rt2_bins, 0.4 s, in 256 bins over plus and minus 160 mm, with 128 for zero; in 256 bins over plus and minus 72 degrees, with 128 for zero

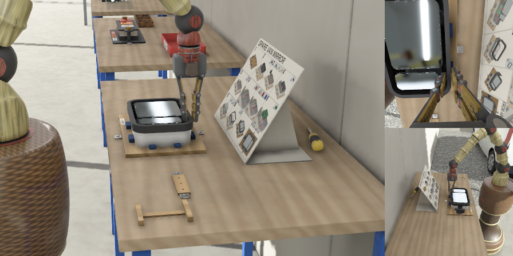R 576 -62 90, 1 -1 -100, 93 -37 1, 16. Base. Camera -339 -1538 658, 50 80 -33, 85 -53 1

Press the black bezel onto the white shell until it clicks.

0 125 129 139 128 129 127 146 128 128 128
